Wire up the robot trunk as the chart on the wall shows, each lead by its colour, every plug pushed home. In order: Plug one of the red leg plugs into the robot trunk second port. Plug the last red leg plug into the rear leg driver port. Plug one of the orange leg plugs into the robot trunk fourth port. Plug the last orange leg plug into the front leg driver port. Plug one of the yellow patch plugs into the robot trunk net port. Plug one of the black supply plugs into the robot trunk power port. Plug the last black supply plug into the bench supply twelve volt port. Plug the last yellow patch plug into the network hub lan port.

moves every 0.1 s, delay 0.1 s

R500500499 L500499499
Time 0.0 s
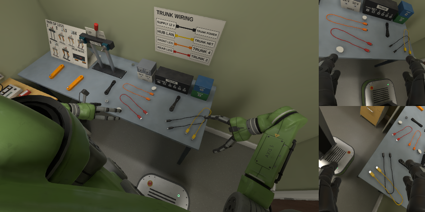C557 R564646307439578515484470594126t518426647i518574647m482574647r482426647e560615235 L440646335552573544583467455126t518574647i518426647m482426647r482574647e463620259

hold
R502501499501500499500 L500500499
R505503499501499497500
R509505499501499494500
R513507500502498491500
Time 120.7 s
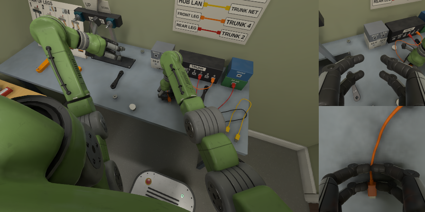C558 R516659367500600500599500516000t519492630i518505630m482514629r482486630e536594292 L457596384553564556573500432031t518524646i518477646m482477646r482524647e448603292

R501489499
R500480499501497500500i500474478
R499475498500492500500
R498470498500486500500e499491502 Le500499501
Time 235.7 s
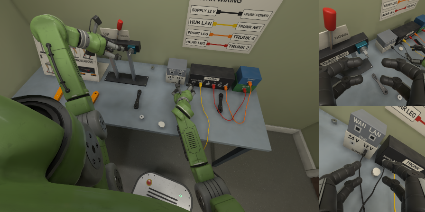C558 R539655375517547587587451510040t518472646i518528647m482528647r482472646e548638247 L457596385553564556573500432032t518524630i518476631m482476631r482523631e449598291

R507503472492491485500
R507503471492490485500
R507503471492490486500
R507503471492490486500
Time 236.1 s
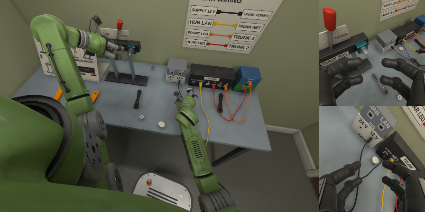C558 R541657363516554583572436528040t518472646i518528647m482528647r482472646e551639238 L457596385553564556573500432032t518524630i518476631m482476631r482523631e449598291

R508503472492489486500
R508503471492489486500
R508503471492489486500
R508504471492489486500
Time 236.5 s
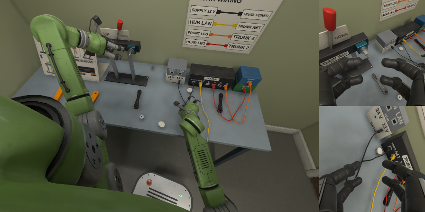C558 R544658351515560579552428545040t518472646i518528647m482528647r482472646e553639229 L457596385553564556573500432032t518524630i518476631m482476631r482523631e449598291

R508503471492488487500
R508503470492488487500
R508503470492488487500
R508503470492488487500
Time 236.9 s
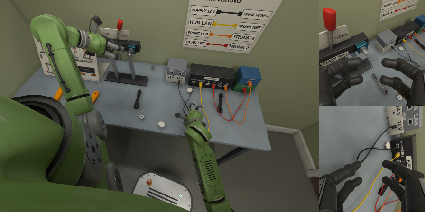C558 R547660339514566574529426560040t518472646i518528647m482528647r482472646e555639220 L457596385553564556573500432032t518524630i518476631m482476631r482523631e449598291

R508503470492487488500
R509503470492487488500
R509503470493487488500
R509503470493487488500
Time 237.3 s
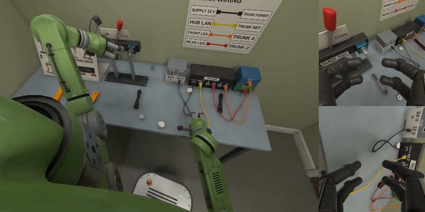C558 R550662327513571569503430572040t518472646i518528647m482528647r482472646e557637211 L457596385553564556573500432032t518524630i518476631m482476631r482523631e449598291

R509503469492486488500
R509503470492486489500
R510503470493486489500
R510503469493486490500
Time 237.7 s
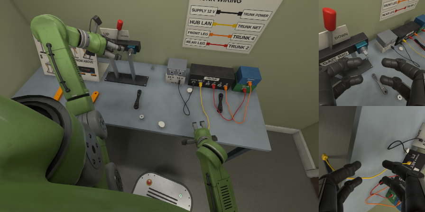C557 R553663315512576564477440576040t518472646i518528647m482528647r482472646e558634201 L457596386553564556573500432032t518524630i518476631m482476631r482523631e449598291

R510503469492485490500
R510503470492485490500
R510506471493485490500e494494478
R509509471493485490500e492498479 Le499501501
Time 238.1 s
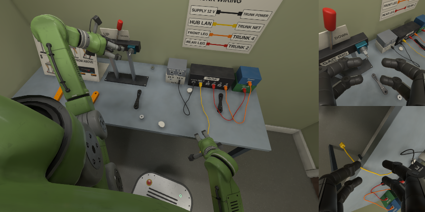C557 R557665302510581558453453575040t518472646i518528647m482528647r482472646e557630191 L457596386553564556573500432032t518524630i518476631m482476631r482523631e449598291

R509514473493485491500e490497481
R509517477493484491500e488495484
R507523481493484491500
R506525486493484491500
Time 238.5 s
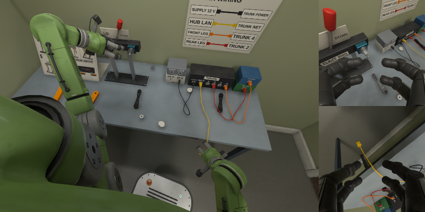C557 R561669291509585552432467566040t518472646i518528647m482528647r482472646e553628183 L457595386553564556573500432032t518524630i518476631m482476631r482523631e448598291

R504527490493484492500
R504528494493483492500
R503528496493483493500
R503528496493483493500
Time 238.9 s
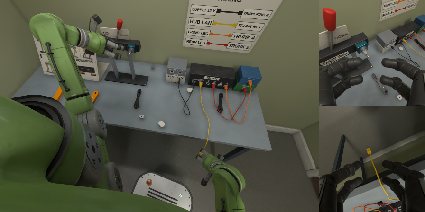C557 R563682287508589544413484547040t518472646i518528647m482528647r482472646e549629183 L457595386553564556573500432032t518524630i518476631m482476631r482523631e448598292

R503528497494483493500
R503528497494483493500
R503528497495486495500
R502528497496489496500
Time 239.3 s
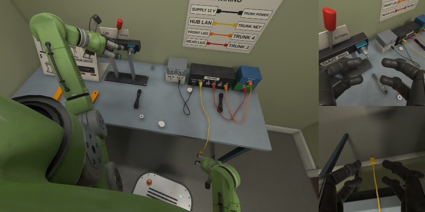C557 R564692286507592539404495529040t518472646i518528647m482528647r482472646e548631185 L457595386553564556573500432032t518524630i518476631m482476631r482523631e448598292

R501527498497493498500
R501525498499497499500
R501523498
R500519498
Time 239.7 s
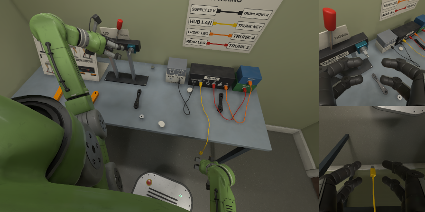C557 R564704285506593535402500518040t518472646i518528647m482528647r482472646e547633188 L457595386553564556573500432032t518524630i518476631m482476631r482523631e448598291

R500514498
R500510498
R500505499
hold
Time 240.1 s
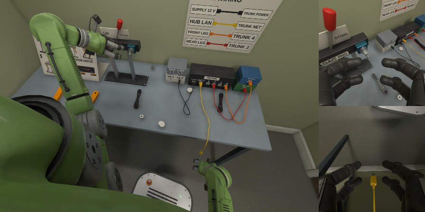C557 R564711284506593536402500518040t518472646i518528647m482528647r482472646e547634188 L457595386553564556573500432032t518524630i518476631m482476631r482523631e448598292

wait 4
R500500500
hold
hold
hold
R499501503500504500500t500504500i500495500m500495500r500505500
R497503508499509499500
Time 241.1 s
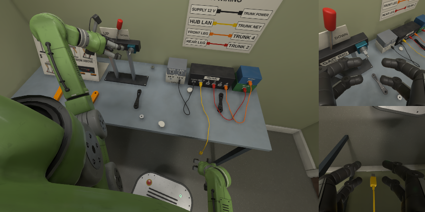C557 R564711285506593536402500518040t518472646i518528647m482528647r482472646e548634189 L457595386553564556573500432032t518524630i518476631m482476631r482523631e448598291

R496505513499513499500t500504500
R496506517499515499500t500506498i500490497m500490497r500509497
R498506518499514499500t500501500i500499500m500499500r500501500
R500505519499511499500m500501500
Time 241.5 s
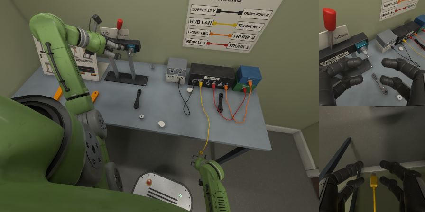C557 R563713290513593533406501534028t518478646i518522646m482522646r482478646e553637194 L457595386553564556573500432032t518524630i518476631m482476631r482523631e448598292

R503505516
R505504513500502500500
R505502509500501500500
R503501506
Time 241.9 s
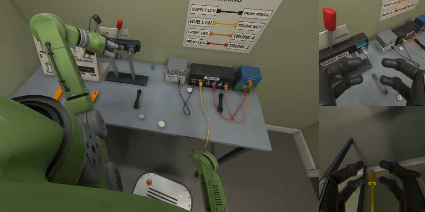C558 R564715296517594530410503543029t518477646i518522647m482523646r482477646e554639202 L457595385553564556573500432032t518524630i518476631m482476631r482523631e448598291

R502501503
R501500500
hold
R500499499
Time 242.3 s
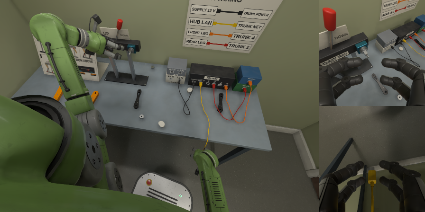C558 R565715298518594530410503544029t518477646i518522647m482523646r482477646e554640204 L457595385553564556573500432032t518524630i518476631m482476631r482523631e448598291

Rt500502500i500497500m500498500r500502500
Rt500504500i500495500m500495500r500504500
Ri500495500r500504500
Rt500504500i500495500m500495500r500504500
Rt500504500i500495500m500495500r500504500
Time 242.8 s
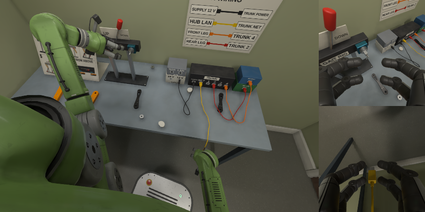C557 R565715298518594530410503544021t518481646i518518647m482519646r482481646e554640204 L457595385553564556573500432032t518524630i518476631m482476631r482523631e448598291

Rt500504500i500495500m500495500r500504500
Rt500504500i500495500m500495500r500504500
Rt500504500i500495500m500495500r500505500
Rt500504500i500495500m500500499r500499500
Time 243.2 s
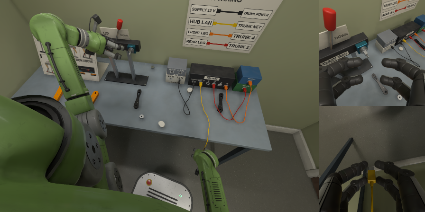C557 R565715298518594530410503544010t518486646i518512647m482515647r482484647e554640204 L457595386553564556573500432032t518524630i518476631m482476631r482523631e448598291

Rt500504501i500495500m500501500r500499500
Rt500504500i500494499
Rt500505500i500495500
Rt500505500
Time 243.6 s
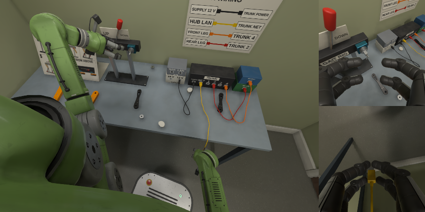C557 R565715298518594530410503544000t518492647i518506647m482516647r482483647e554640204 L457595386553564556573500432032t518524630i518476631m482476631r482523631e448598291

Rt500507497i500490496m500488496r500512496
Rt500503499i500498499m500497499r500503499
Rt500504498i500493497m500495498r500505498
Rt500516493i500478488m500479490r500521491
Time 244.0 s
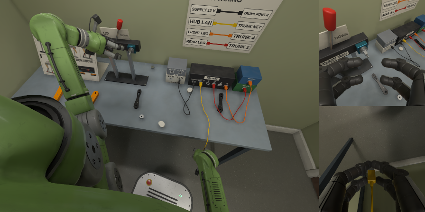C557 R565715298518594530410503544000t518493647i518506647m482514647r482484647e554640204 L457595386553564556573500432032t518524630i518476631m482476631r482523631e448598291

Rt500526484i500464474m500464478r500536479
Rt500530480i500459467m500459472r500541473
R500499499
R499495498i500459468m500460473
R498489496
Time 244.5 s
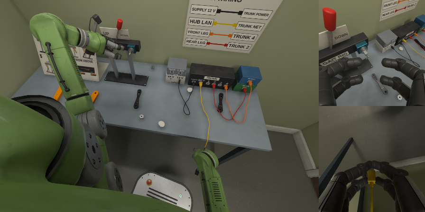C557 R565715298518594530410503544000t518496646i518505646m482512646r482486646e554640204 L457595385553564556573500432032t518524630i518476631m482476631r482523631e448598291

R498484495
R497480493
R496477493502504501500
R495474493504508503500
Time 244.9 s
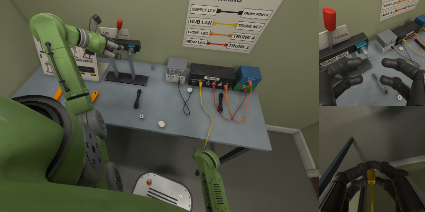C557 R564709297518594530410503544000t518496646i518505646m482512646r482486646e555639201 L457595386553564556573500432032t518524630i518476631m482476631r482523631e448598291

R494474494507512504500
R494473495508515505500
R494473496509516506500
R494472498509516507500
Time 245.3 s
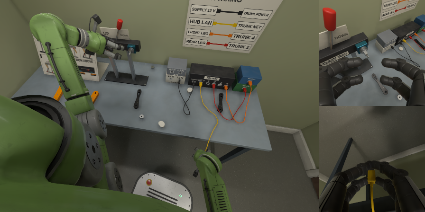C557 R562699294518592535418494557000t518496646i518505646m482512646r482486646e557636196 L457595386553564556573500432032t518524630i518476631m482476631r482523631e448598291

R494473499509516507500
R494472500509516507500
R494472500508515507500
R494472501509515508500
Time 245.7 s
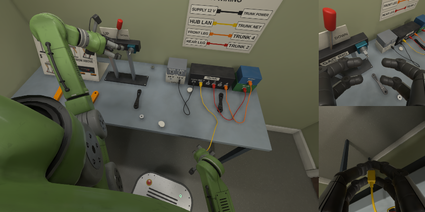C557 R559687294518589543435478573000t518496646i518505646m482512646r482486646e559633191 L457595386553564556573500432032t518524630i518476631m482476631r482523631e448598291

R494472503509515508500
R495472504509515508500
R494472506509515508500
R493473508509515509500e506503506 Le500499500
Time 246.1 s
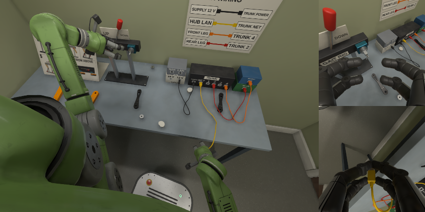C557 R557675296518585550455462581000t518496646i518505646m482512646r482486646e562631190 L457595386553564556573500432032t518524630i518476631m482476631r482523631e448598292

R491475512509514509500
R491477515509514509500
R490480519508514510500
R489483522509514510500
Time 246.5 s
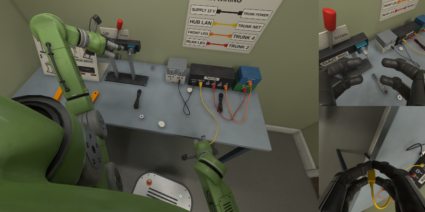C557 R553665301519580556478448582000t518496646i518505646m482512646r482486646e564632194 L457595386553564556573500432032t518524630i518476631m482476631r482523631e448598291

R489487524509514510500
R489490525509513511500
R489492526509513511500
R489494526509513511500
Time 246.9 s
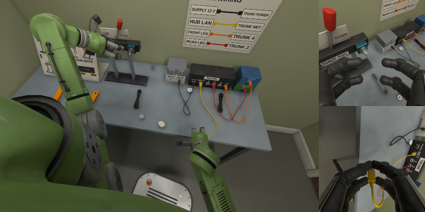C557 R549659311519576562502436577000t518496646i518505646m482512646r482486646e563635203 L457595385553564556573500432032t518524630i518476631m482476631r482523631e448598291

R489494526509512512500
R490494526510512512500
R490494526510512512500
R490494525509512512500
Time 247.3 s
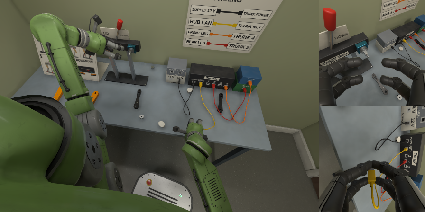C558 R544657322519571568527430566000t518496646i518505646m482512646r482486646e560638212 L457595385553564556573500432032t518524630i518476631m482476631r482523631e449598291

R490494525509511512500
R490494525509511513500
R491494525509511513500
R491494524509511513500
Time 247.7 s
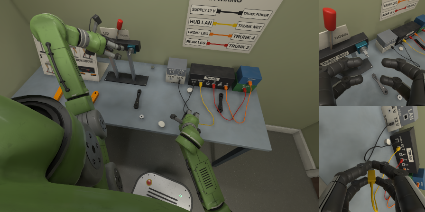C558 R540655334519565573549429551000t518496646i518505646m482512646r482486646e556639220 L457595385553564556573500432032t518524630i518476631m482476631r482523631e449598291

R491494524510510514500
R491494524510510514500
R491494524509510514500
R491494524509510514500
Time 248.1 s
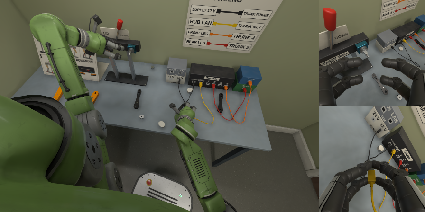C558 R536652344518559579569435532000t518496646i518505646m482512646r482486646e553640228 L457595385553564556573500432032t518524630i518476631m482476631r482523631e449598291

R492494524509509514500
R493495525509509514500
R495495525509508515500
R495496525509508515500
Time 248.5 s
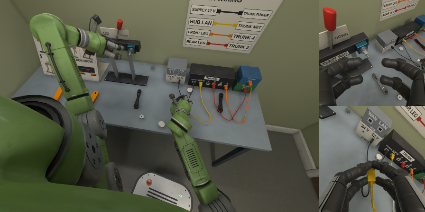C558 R533650355519553583584448515000t518496646i518505646m482512646r482486646e550640235 L457595385553564556573500432032t518524630i518476631m482476631r482523631e449598291

R496498524509508515500
R497498525509508515500
R499499525509507516500
R501500525509507516500
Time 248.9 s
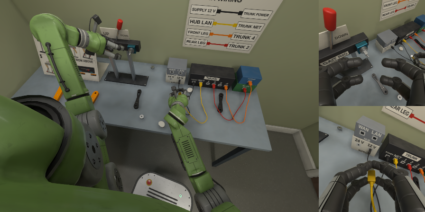C558 R531649366518546587594466498000t518496646i518505646m482512646r482486646e547639242 L457595385553564556573500432032t518524630i518476631m482476631r482523631e449598291

R503501525509507516500
R503501525509506515500
R503502524508505513500
R503502522506504511500
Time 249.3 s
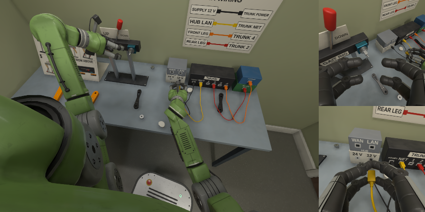C558 R531649378517539590598489486000t518496646i518505646m482512646r482486646e546638249 L457595385553564556573500432032t518524630i518476631m482476631r482523631e449598291

R502501519
R503501516
R503500512
R502500508
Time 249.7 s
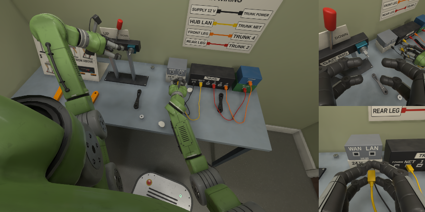C558 R532650386517536592598499482000t518496646i518505646m482512646r482486646e545637255 L457595385553564556573500432032t518524630i518476631m482476631r482523631e449598291

R501500504
hold
hold
hold
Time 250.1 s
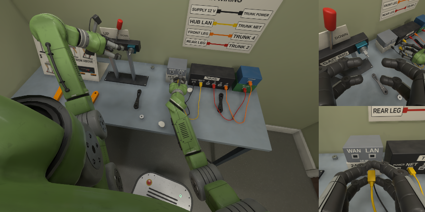C558 R532650389517536592598499482000t518496646i518505646m482512646r482486646e544636258 L457595385553564556573500432032t518524630i518476631m482476631r482523631e449598291

hold
hold
R501499498
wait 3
R502500506501500501500
R504500514
R506500520
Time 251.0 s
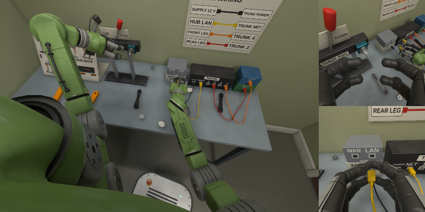C558 R533651390517536592598500482000t518496646i518505646m482512646r482486646e544636258 L457595385553564556573500432032t518524630i518476631m482476631r482523631e449598291

R506499521
R504500517
R503499512
R502498506
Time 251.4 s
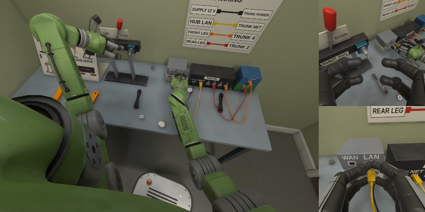C558 R535651398517535592598500482000t518496646i518505646m482512646r482486646e544632265 L457595385553564556573500432032t518524630i518476631m482476631r482523631e449598290

hold
hold
hold
R501500501499500500500
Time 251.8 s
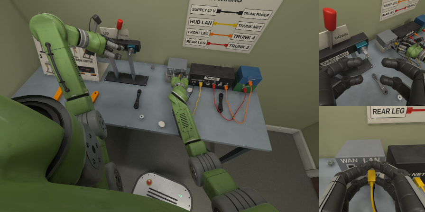C558 R535651400517535592598500482000t518496646i518505646m482512646r482486646e544632267 L457595385553564556573500432032t518524630i518476631m482476631r482523631e449598291

R502501504
R503500506
R502499505501500500500
R501498505503500500500
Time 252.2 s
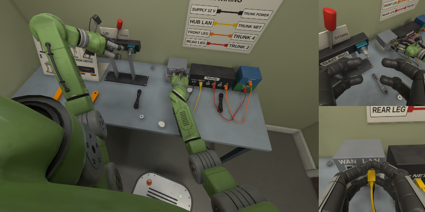C558 R536651402517536592598500482000t518496646i518505646m482512646r482486646e544631269 L457595385553564556573500432032t518524630i518476631m482476631r482523631e449598291

R501499505505500499500
R502499506
R502499507503500500500
R503498509
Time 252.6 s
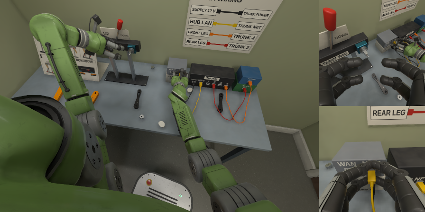C557 R536651405517532593598500482000t518496646i518505646m482512645r482486645e543630271 L457595385553564556573500432032t518524630i518476631m482476631r482523631e449598291

R503499510
Rm500461474r500539475
R502499506
R502499503
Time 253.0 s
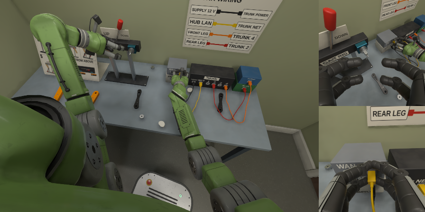C557 R536651406517532593598500482000t518496646i518505646m482512645r482486645e543629273 L457595386553564556573500432032t518524630i518476631m482476631r482523631e449598292

R501498500
R501499498
R500499496
hold
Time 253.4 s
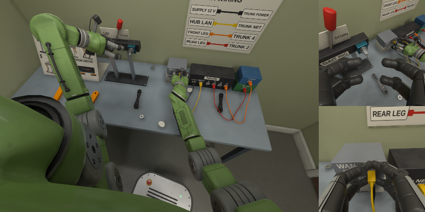C558 R536651405517531593598500482000t518496646i518505646m482512645r482486645e543630271 L457595385553564556573500432032t518524630i518476631m482476631r482523631e449598291

hold
hold
Rr500540474
Rt500528481i500460469m500461474r500539475
Rt500518488i500471480m500471483r500530484
